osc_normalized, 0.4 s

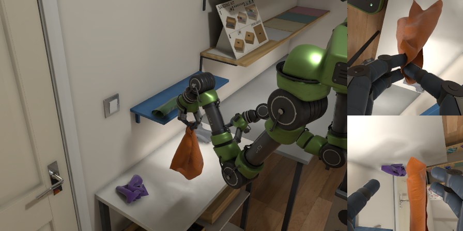R 490 -113 188, 26 72 -65, -94 34 0, 70, tips 0 -44 145, 12 43 146, -12 43 147. L 530 92 352, 0 -26 -97, 94 33 -9, 0, tips 0 7 143, 12 -7 145, -12 -7 145. Camera -189 1071 1093, 55 -67 -50, -76 -64 1

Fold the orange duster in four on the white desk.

[0.000, 0.000, 0.000, 0.000, 0.000, 0.000, -0.12, 0.000, 0.000, 0.000, 0.000, 0.000, 0.000, 0.000, 0.000, 0.000, 0.000, 0.000, 0.000, 0.000, 0.000, 0.000, 1.00, 0.000, 0.000, 0.000, 0.000, 0.000, 0.000, 0.000, 0.000, 0.000]
